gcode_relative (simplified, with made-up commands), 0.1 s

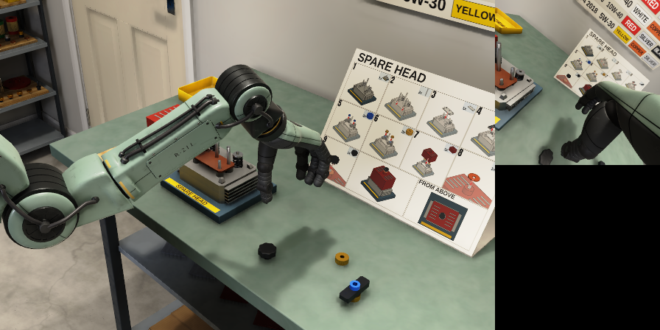R 730 -68 143, 0 -1 -100, 99 13 0, 78, tips 20 7 149, 27 105 150, 5 105 149, -16 105 146. Base. Camera 111 -810 785, 49 69 -53, 81 -58 0

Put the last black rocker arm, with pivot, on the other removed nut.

G91 G1 X-0.6 Y22.2 Z6.3 A0.0 B0.0 C0.0 S78.7
